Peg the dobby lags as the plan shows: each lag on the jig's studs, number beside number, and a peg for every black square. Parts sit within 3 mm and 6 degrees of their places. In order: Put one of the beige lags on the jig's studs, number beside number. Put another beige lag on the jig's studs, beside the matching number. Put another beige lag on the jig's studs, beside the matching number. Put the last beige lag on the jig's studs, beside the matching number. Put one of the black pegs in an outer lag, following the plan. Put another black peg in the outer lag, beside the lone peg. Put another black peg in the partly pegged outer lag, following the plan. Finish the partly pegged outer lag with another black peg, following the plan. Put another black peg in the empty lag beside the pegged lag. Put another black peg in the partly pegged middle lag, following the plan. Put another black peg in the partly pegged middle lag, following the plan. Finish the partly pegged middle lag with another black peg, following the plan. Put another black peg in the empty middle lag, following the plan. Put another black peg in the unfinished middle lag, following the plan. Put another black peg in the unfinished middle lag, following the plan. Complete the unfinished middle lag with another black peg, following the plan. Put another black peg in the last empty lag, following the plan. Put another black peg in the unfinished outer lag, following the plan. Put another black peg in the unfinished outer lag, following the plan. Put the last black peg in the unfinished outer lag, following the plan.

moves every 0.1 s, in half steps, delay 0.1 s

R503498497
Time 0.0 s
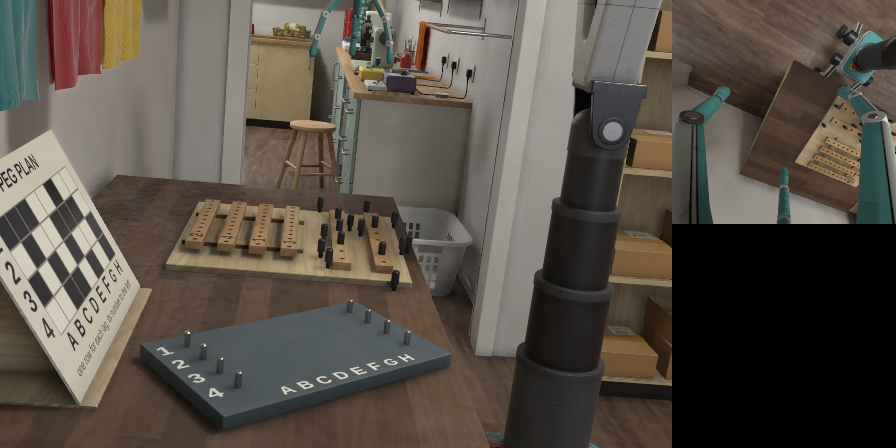C515 R509531715500600500497500400175t500404700i583548700m417548700e593473748

B500503500
B499510500
B498520500
B497530500
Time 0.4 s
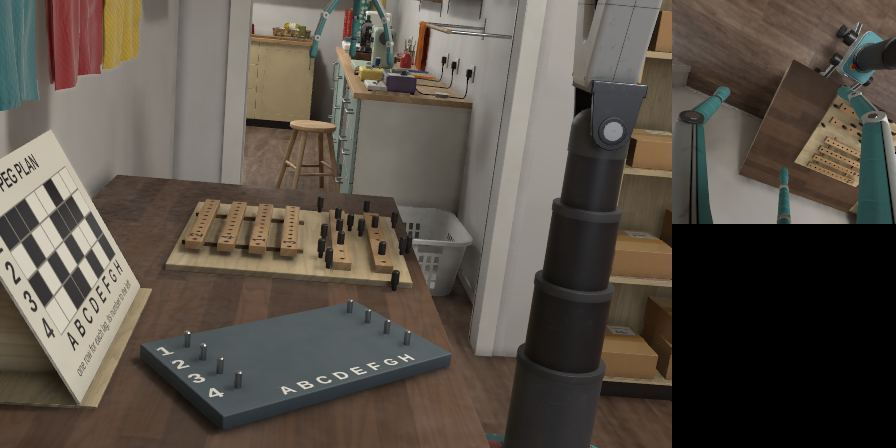C515 R509532712500600499497499400175t500404700i583548700m417548700e593473745

B497540500
R502492486 B496548500
B495555500
B494561500
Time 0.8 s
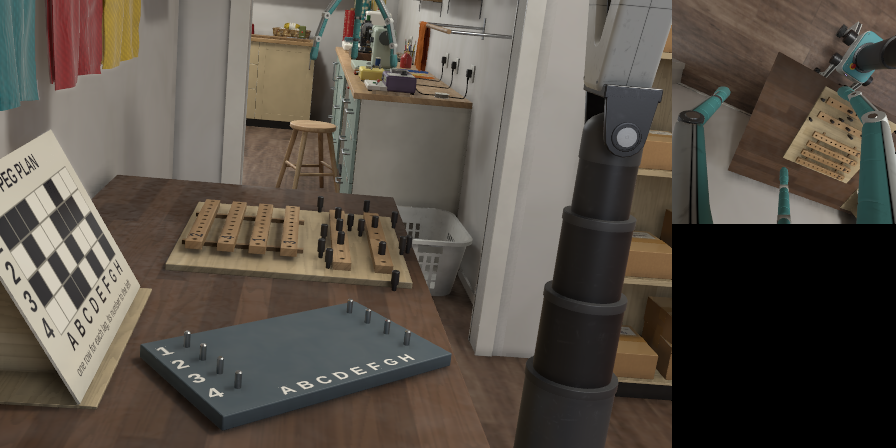C515 R510531692500600500497500400175t500404700i583548700m417548700e594473725

B494566499
B494569499
B494571500
B494571500
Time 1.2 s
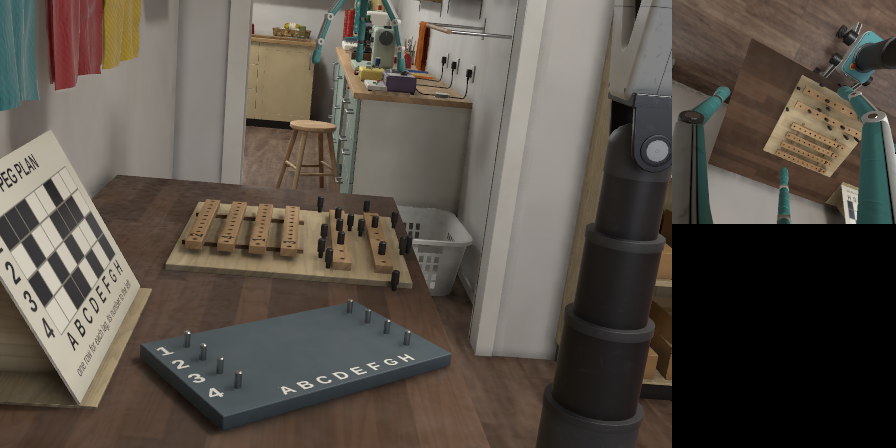C515 R512531663500600500497500400175t500404700i583548700m417548700e596473697

B494570500
B494568500
B494564500
B494559500
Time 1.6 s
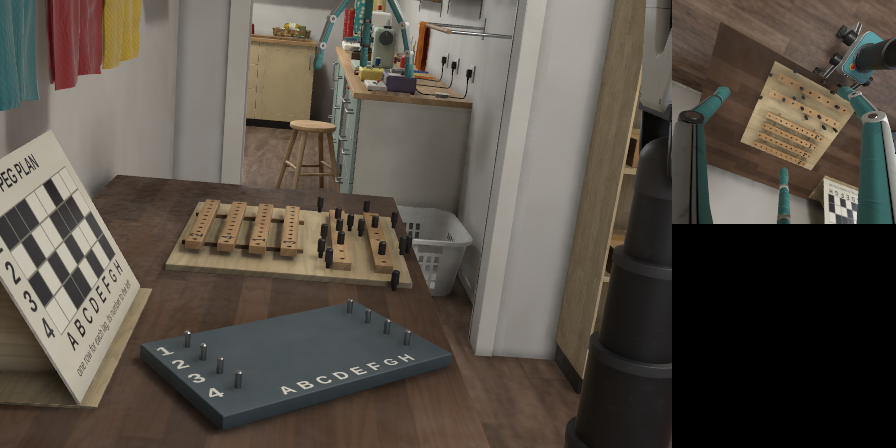C515 R514531634500600500497500400175t500404700i583548700m417548700e598473669

B495552500
B496545500
B497536500
B498526500
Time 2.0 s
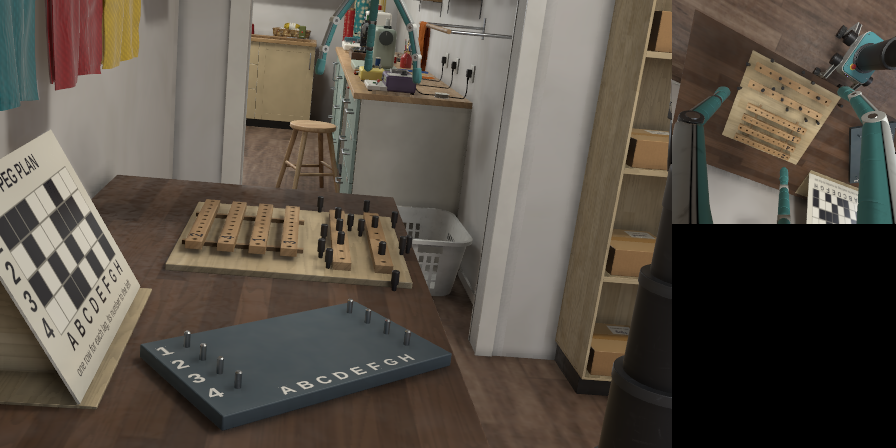C515 R515531615500600500497500400175t500404700i583548700m417548700e600473649

B499516500
hold
hold
hold
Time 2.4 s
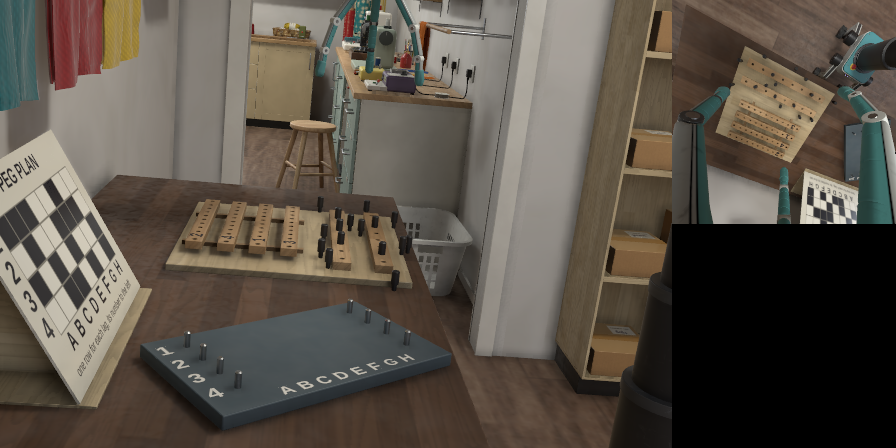C515 R515531611500600500497500400175t500404700i583548700m417548700e600473645

hold
hold
hold
hold
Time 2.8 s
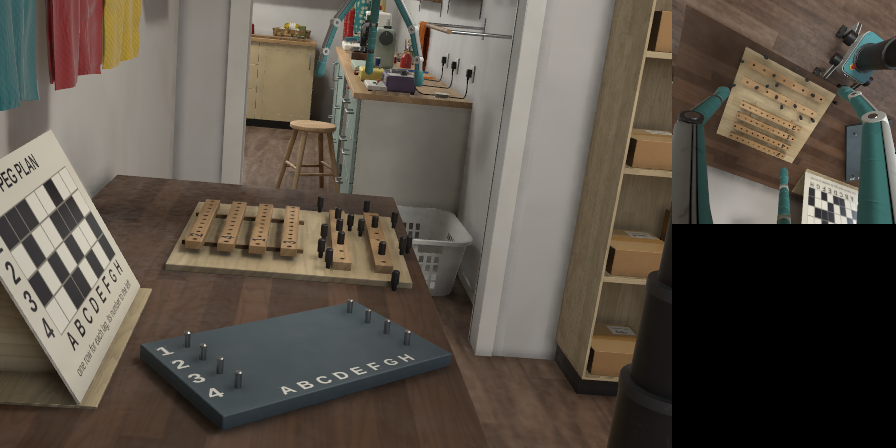C515 R515531612500600500497500400175t500404700i583548700m417548700e599473645

hold
hold
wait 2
R503504497e504512501
R503518497e503530500
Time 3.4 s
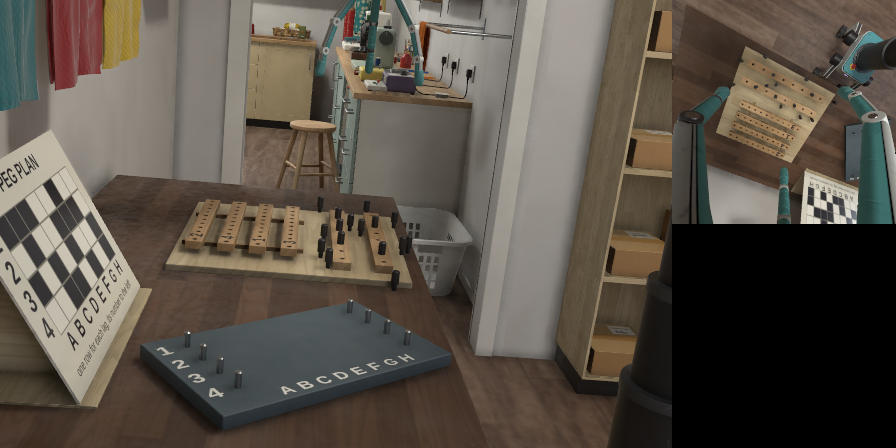C515 R515531611500600500497500400175t500404700i583548700m417548700e599473645

R503534497e503552500
R501550498e503564500
R501562498e503570500
R501566498e503570500
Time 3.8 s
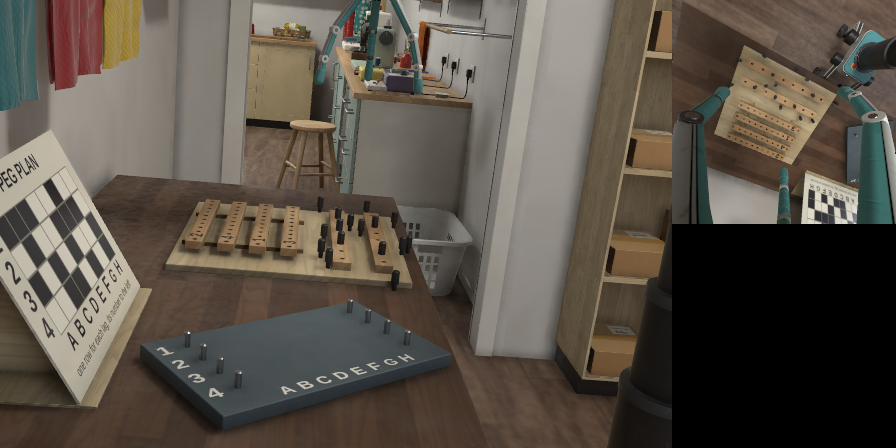C515 R515537611500600500497500400175t500404700i583548700m417548700e599482645

R503560497e503566500
R503548497e502558501
R503550497e502558501
R503552497e502562501
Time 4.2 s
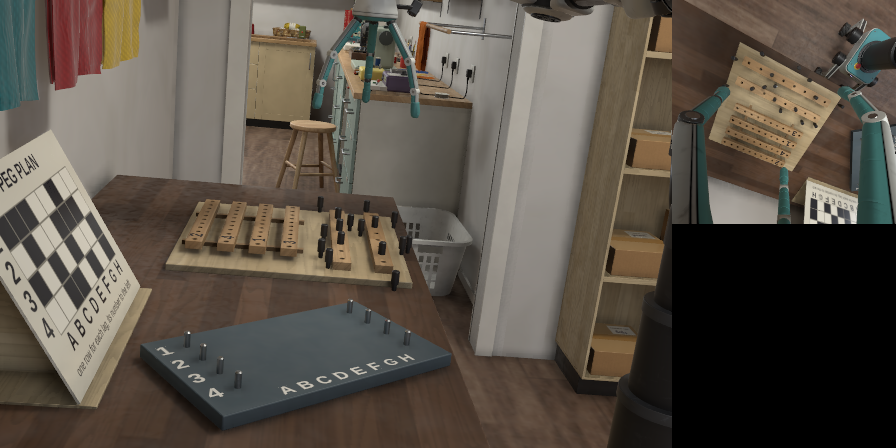C515 R515547612500600500497500400175t500404700i583548700m417548700e599492645

R503560497e502568501
R501562498e502570501
R501562498e502570501
R501558498e502568501
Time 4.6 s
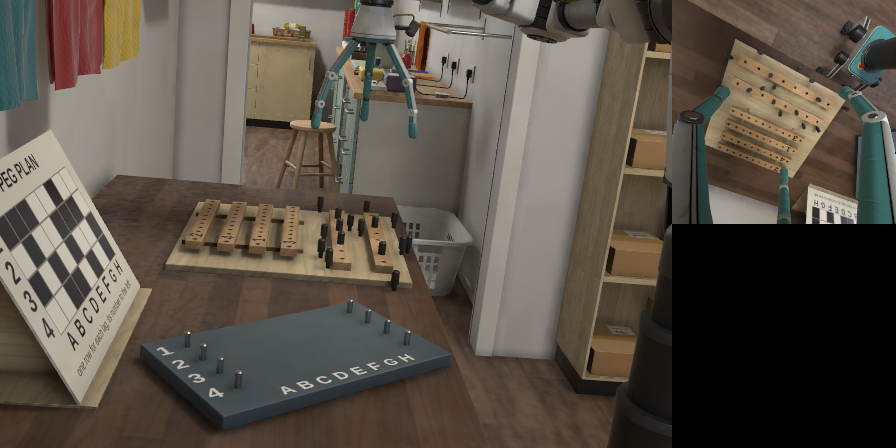C515 R515556612500600500497500400175t500404700i583548700m417548700e599502645

R503554497e502564501
R503552497e502560501
R503544497e500556503
R503534497e499556502
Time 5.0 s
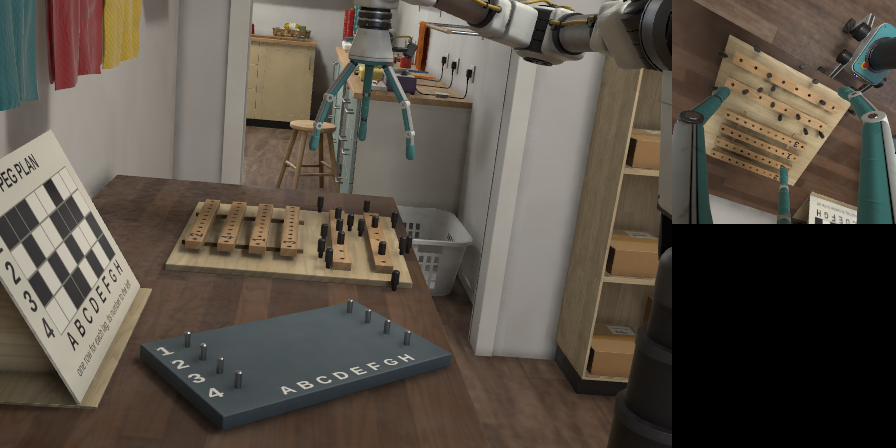C515 R515565612500600500497500400175t500404700i583548700m417548700e598512645

Re499540502
hold
hold
hold
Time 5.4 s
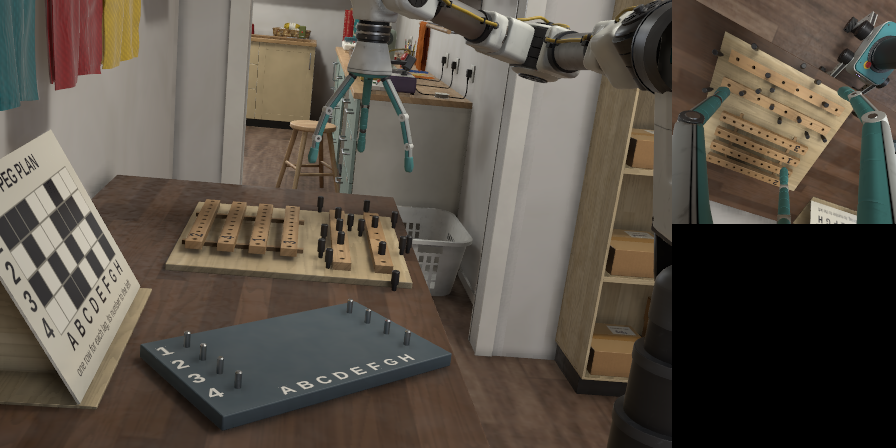C515 R515569612500600500497500400175t500404700i583548700m417548700e598517645

hold
hold
R493504499500504500500t500505500i496498500m504498500
R484508497500510500500t500510500i491495500m509495500
R476512498500518500500t500512500i490494500m510494500
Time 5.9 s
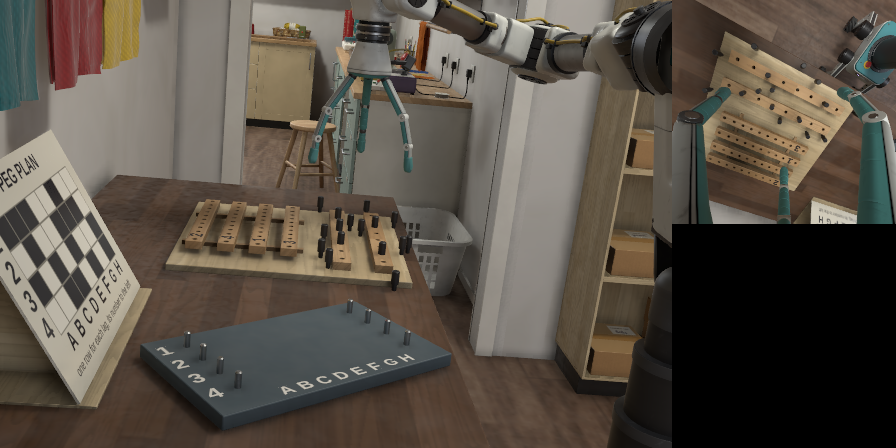C515 R514569612500600500495500400168t500409700i579545700m421545700e597518645

R473512498500522500500t500511500i491494500m509494500
R473512498500526500500t500511500i491495500m509495500
R473512498502528501500t500511500i490495500m510495500
R473514498502528501500t500511500i490495500m510495500
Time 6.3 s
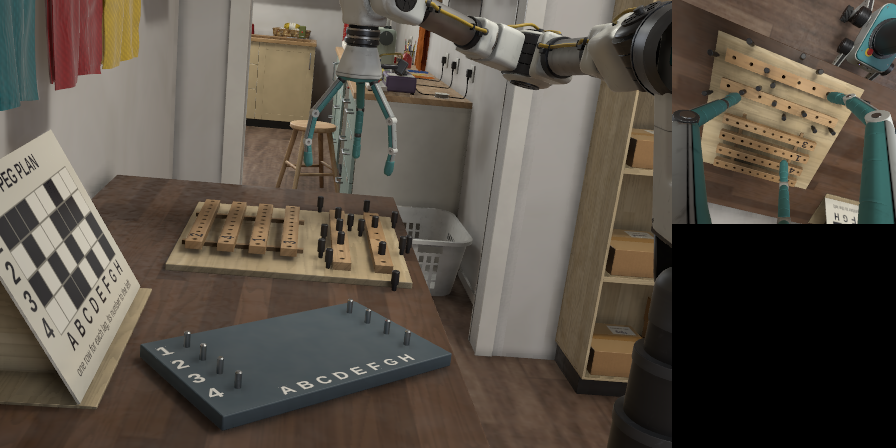C515 R510571612500600499482500402139t500425700i566538700m434538700e593521644

R473514498502528501500t500511500i490494500m509494500
R473514498500528500500t500511500i491494500m509494500
R473512498500528500500t500511500i490494500m510494500
R473512498500528500500t500511500i490494500m510495500
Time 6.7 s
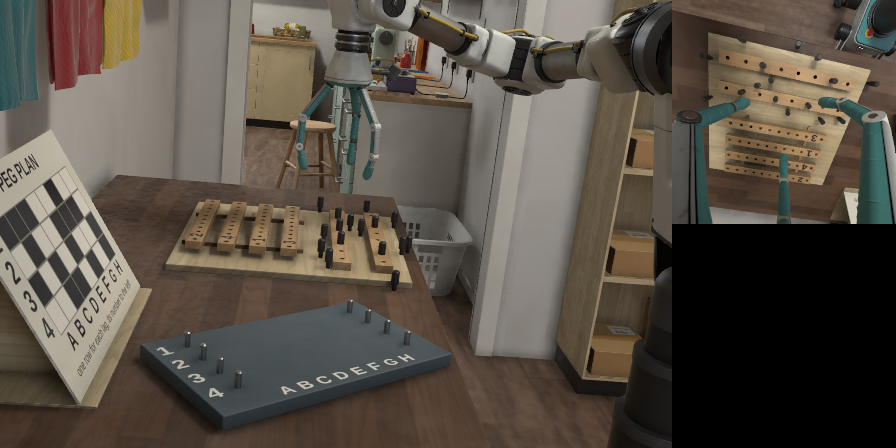C515 R505574612500600500467500405111t500439700i554531700m446531700e589524642

R471512497500528500500t500511500i490494500m510495500
R471512497502528501500t500512500i490494500m510494500
R470512498502528501500t500512500i490494500m510494500
R472512499502528501500t500512500i490494500m510494500
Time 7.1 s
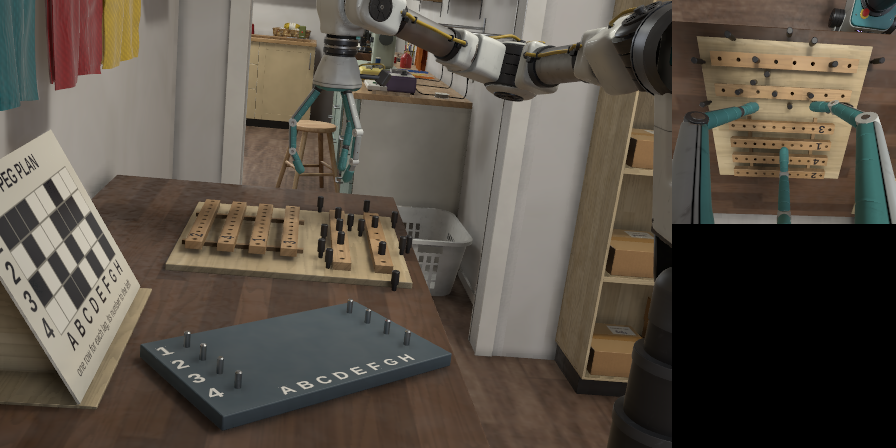C515 R500576611500600500453500411081t500454700i541523700m459524700e585527640

R473512498500528500500t500512500i489494500m510494500
R473514498500528500500t500505500i495498500m509495500
R473514498500526500500t500504500i495498500m505497500
R471514497502526501500t500504499i496498499m503498499e479506490
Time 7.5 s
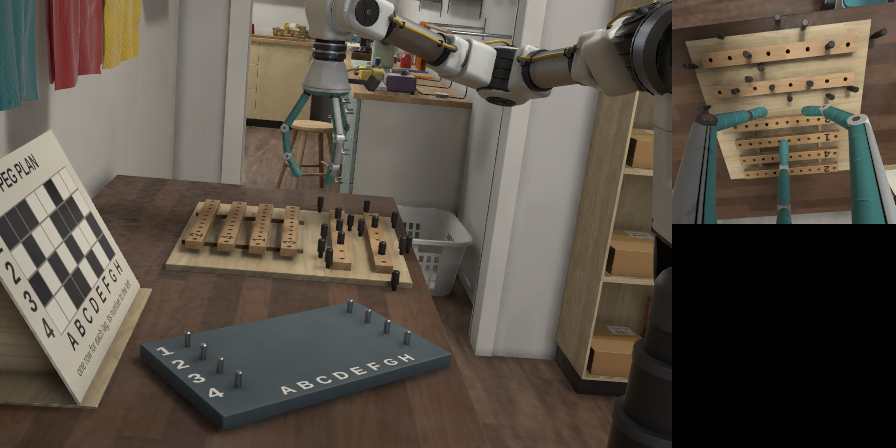C515 R496579611500600500441500419059t500464700i532519700m469518700e581529638

R473512498502528501500t500511498i488493498m510495498e480496493
R473512498502528501500t500502499i498498499m503498499e480494493
R473512498500528500500t500497501i502501501m499501501
R473512498500528500500
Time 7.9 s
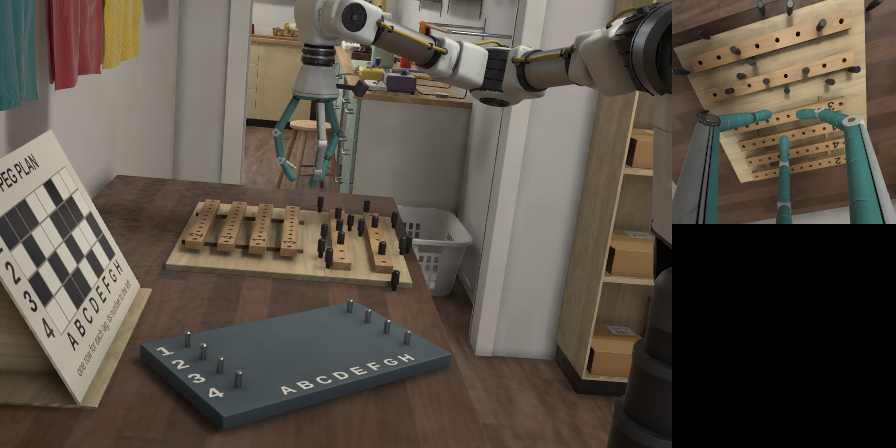C515 R491581611500600500429500429049t500469699i527515699m474515699e577529636

R473512498500528500500
R471512497502528501500
R472512499502528501500
R473512498502528501500
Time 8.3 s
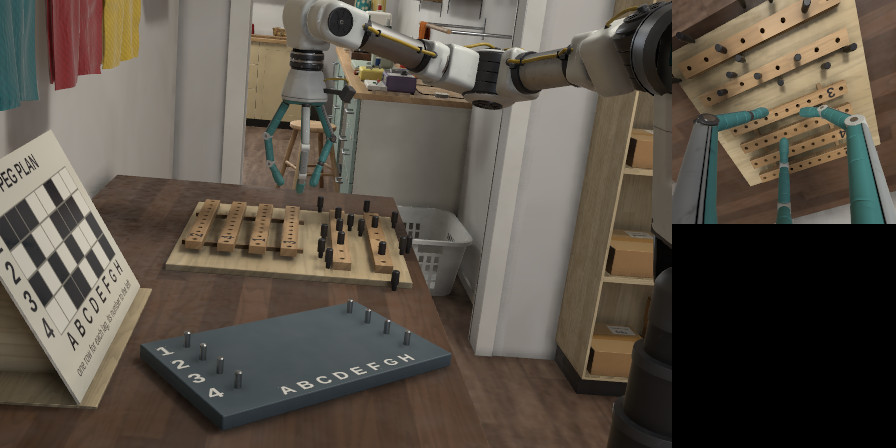C515 R487583611500600500420500441054t500466700i529517700m471517700e573531634

R473512498499528502500
R473512498499528502500
R473514498500528500500
R471514497502526501500
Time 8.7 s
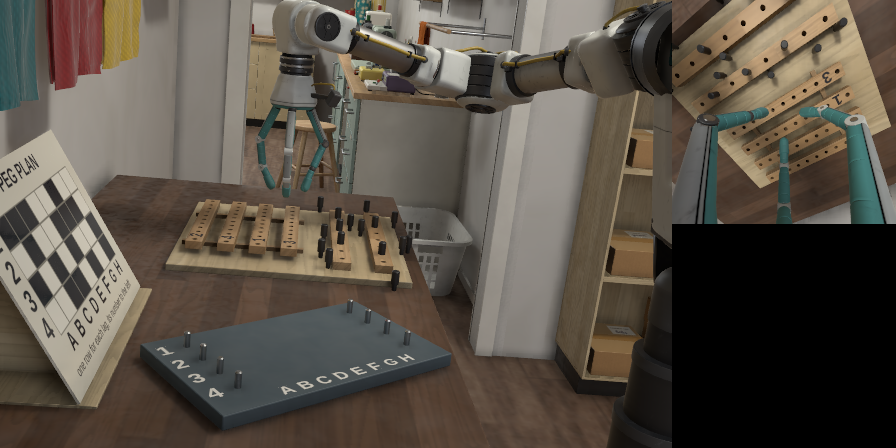C515 R482586611500600499412500453054t500466700i529517700m471517700e570533631

R473514498502528501500
R473514498502528501500
R474516499500528500500
R476518498500528500500
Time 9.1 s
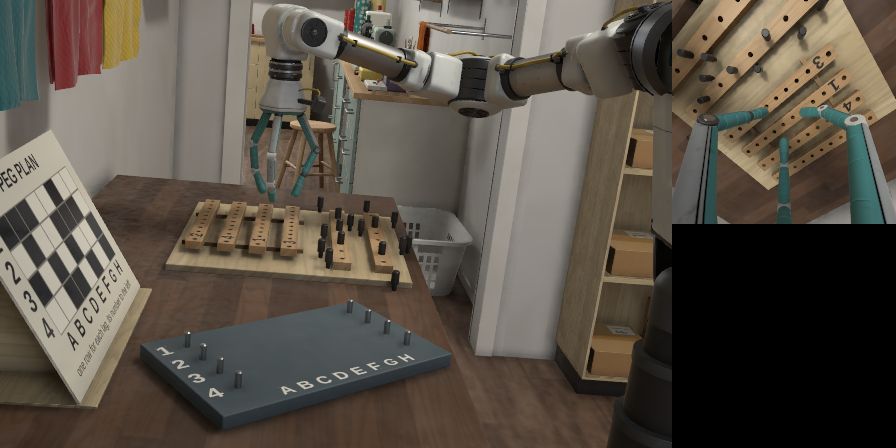C515 R478589611500600500406500467054t500466700i529517700m471517700e566534629

R479520498500528500500
R480522499502528501500
R483524499502528501500
R483524499502526501500
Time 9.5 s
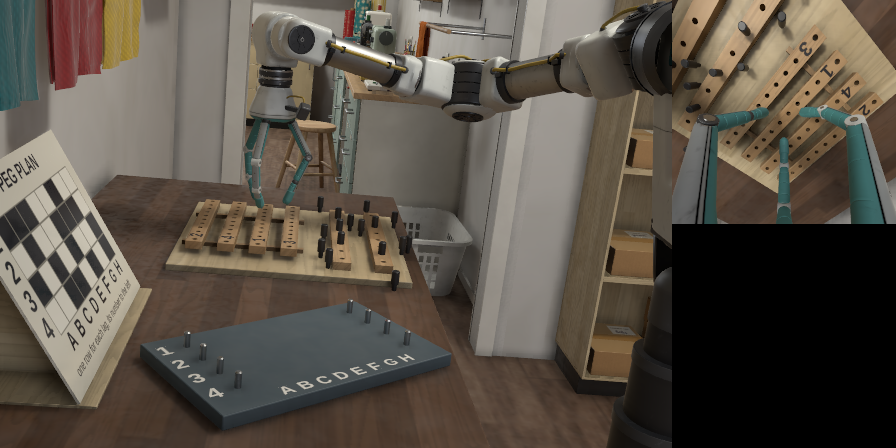C515 R474592611500600500402500482054t500466700i529517700m471517700e563536626

R486526498500526500500
R490528497500522500500
R494528498500518500500
R497528497502512501500
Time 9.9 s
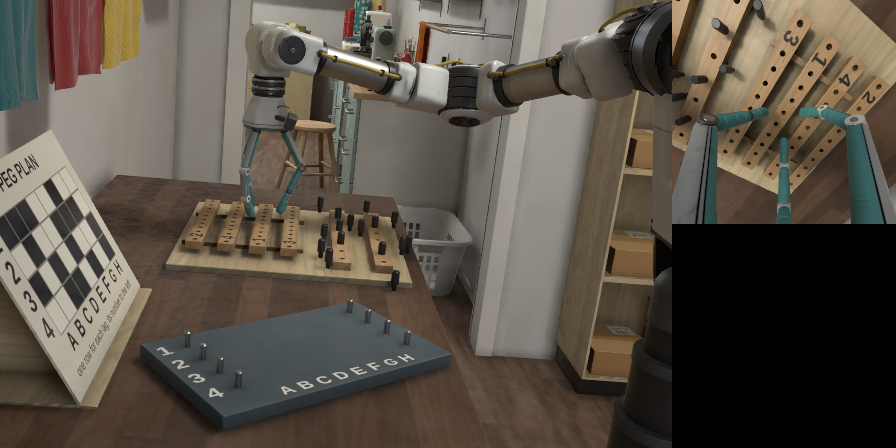C515 R472597611501600500400500494054t500466700i529517700m471517700e562538624

R500528497
R500526497
R501522498
R501514498
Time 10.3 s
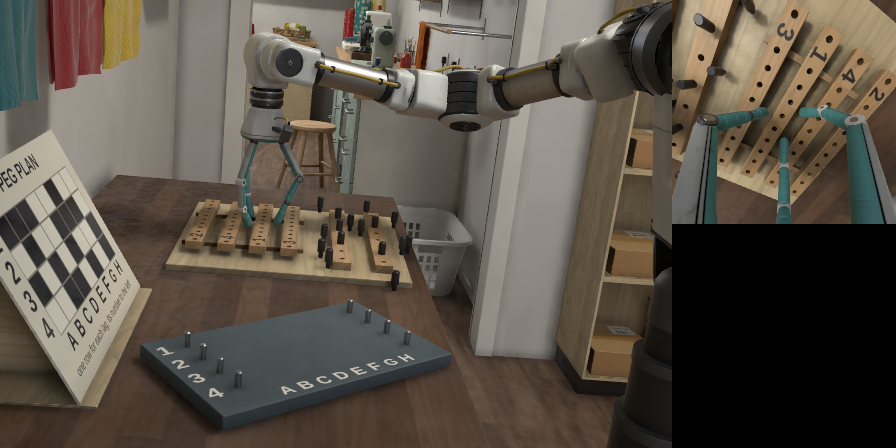C515 R471602611500600500400500497054t500466700i529517700m471517700e562540623

hold
R503502497
hold
hold
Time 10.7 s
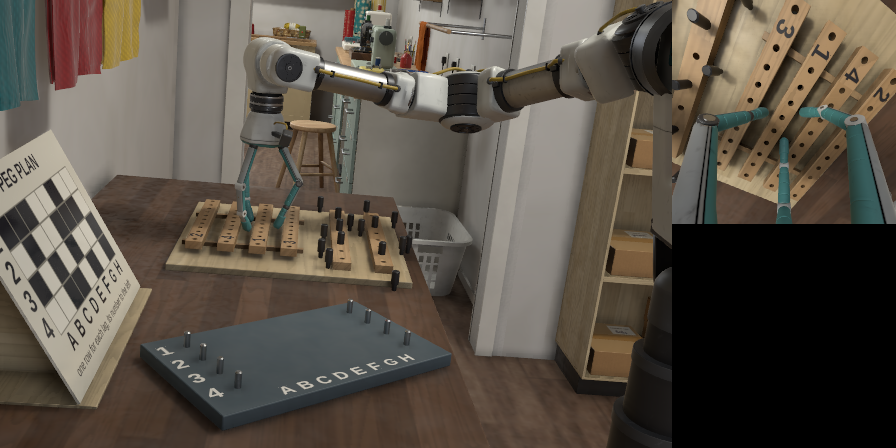C515 R471603611500600500400500497054t500466700i529517700m471517700e562541623

hold
hold
hold
R503496497
R504494495
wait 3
R503498497
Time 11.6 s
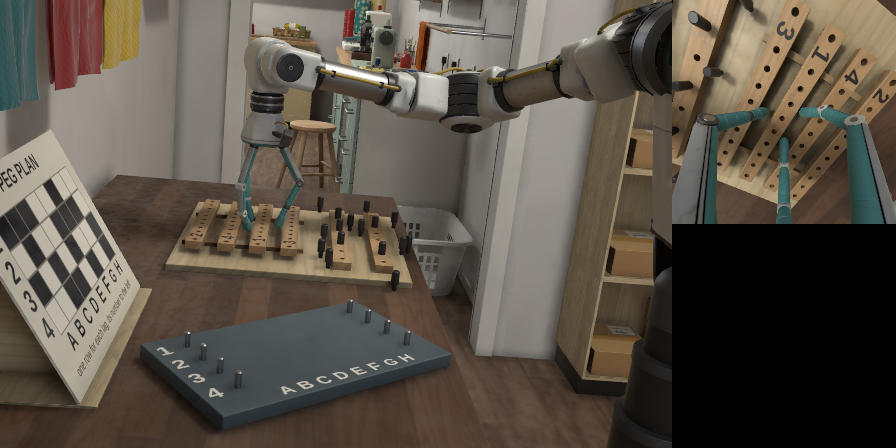C515 R471603611500600500400500497054t500466700i529517700m471517700e563541623

R505500497t500503500i497498500m503498500
Rt500506500i495497500m505497500
hold
Rt500506500i495497500m505497500
Rt500506500i495497500m505497500
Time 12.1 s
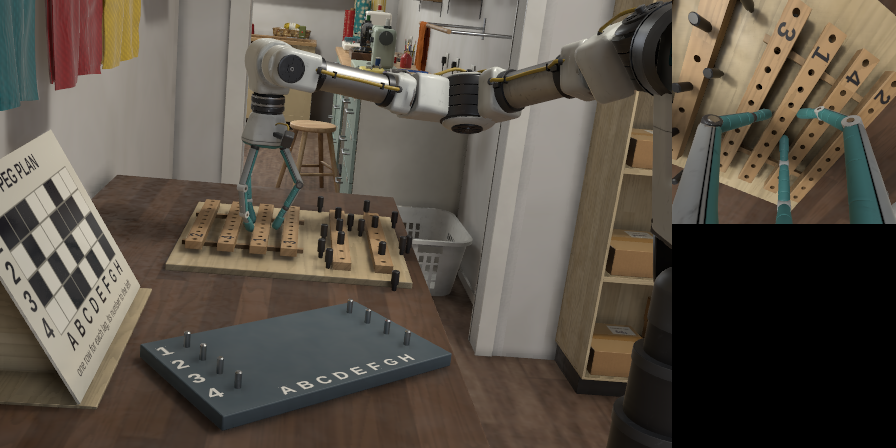C515 R472603611500600500400500497042t500473700i524514700m476514700e563541624

Rt500506500i495497500m505497500
Rt500501500i495497500m501499500
Ri495496499
Rt500500499i494496499
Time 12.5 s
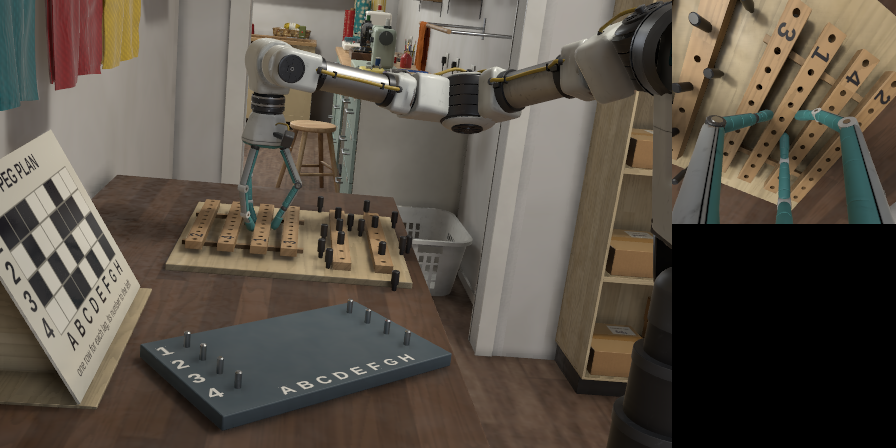C515 R472603611500600500400500497037t500474700i520512700m479513700e563541624

Rt500503499i498498499m502498499
Rt500508498i495496498m507495498
Rt500511497i493494497m510494497
R501494498
R501482498t500509498i494493498m505494498
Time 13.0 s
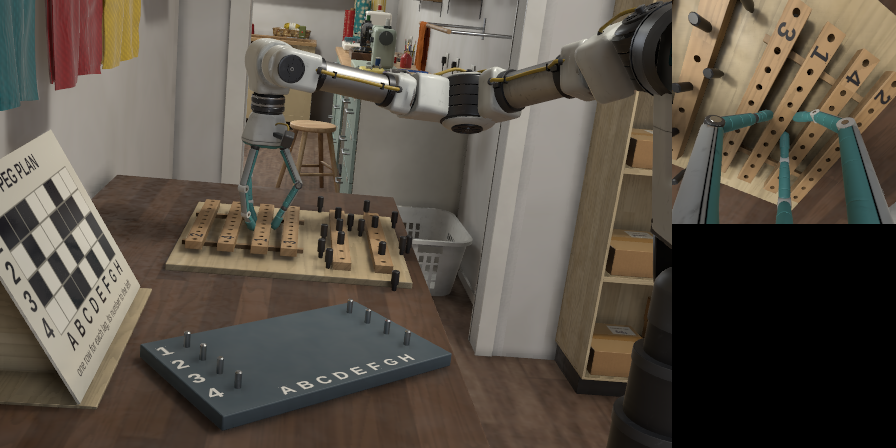C515 R472603611500600500400500497031t500475699i516512699m484512699e563541624

R501466496i495492498m502494499
R503442487500504500500m501493499
R505426473500508500500
R508428444500516500500i497492498e486480498
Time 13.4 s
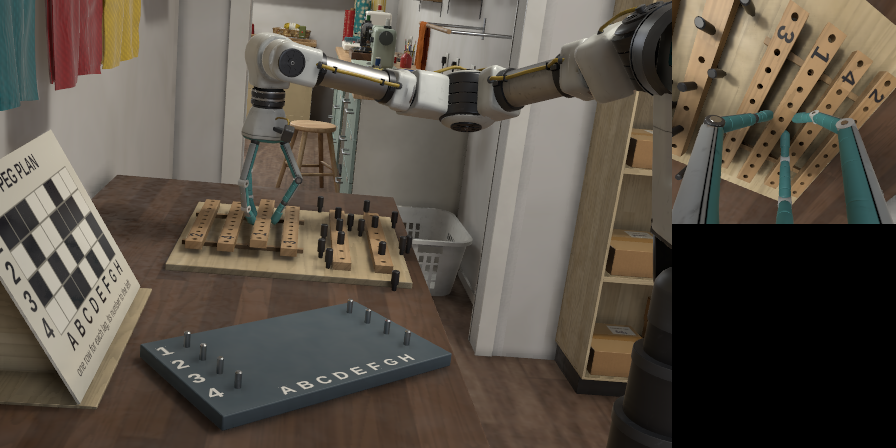C515 R472598610500600500400500498030t500475700i515512699m483511699e562539624

R513440411500524500500e483472499
R516464380500530500500e481482492
R517478360500534500500i498492499e475482486
R520492347498536499500e468492478
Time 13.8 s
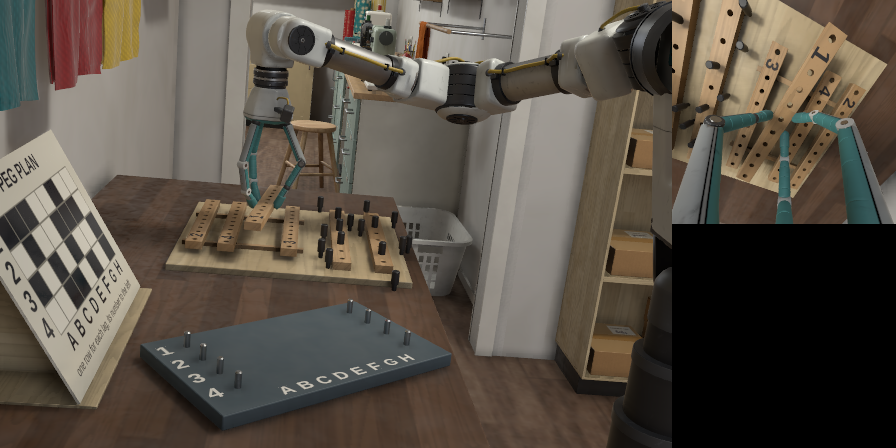C515 R473590597500600500401500510030t500475700i515511699m483511699e559536623

R520494344498538499500e464488475
R521498342498538499500e460498466
R520496344500538500500i498492498m501493499e454492461
R521498342500538500500e451492456
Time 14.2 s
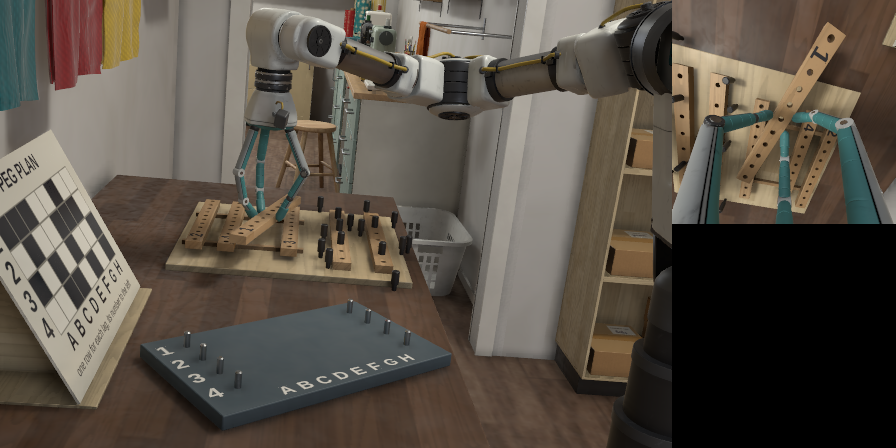C515 R476589573500600500405500530030t500475700i516511699m483511699e553535618

R521496342500538500500e447496448
R521496342498540499500e444486445
R520496344498540499500e442492435
R520496344499540502500e442492430
